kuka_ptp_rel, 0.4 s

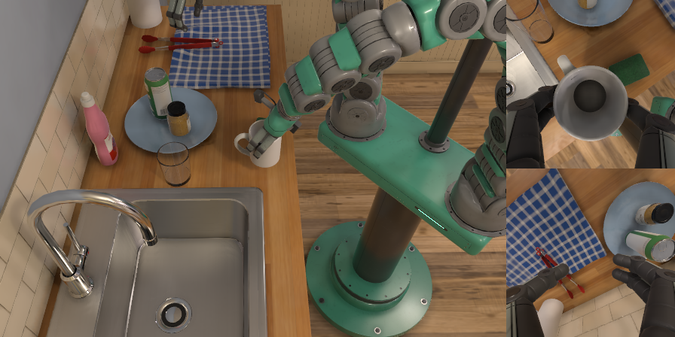R joints 58 5 -1 17 4 32 -77, 343 -624 1138, 3 1 -100, 94 35 3, 60, tips 0 -39 137, 12 38 139, -12 38 139. L joints -34 4 -8 25 38 18 33, 425 -221 1041, 8 -40 -91, -98 -21 1, 69, tips 0 44 145, 12 -42 146, -12 -43 146. Camera 932 310 1847, -41 -47 -78, -75 66 0

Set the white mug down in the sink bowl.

L: PTP_REL {A1 7.93, A2 2.18, A3 -2.13, A4 -2.88, A5 -0.30, A6 0.63, A7 9.79}
L: GRIP(54.5)
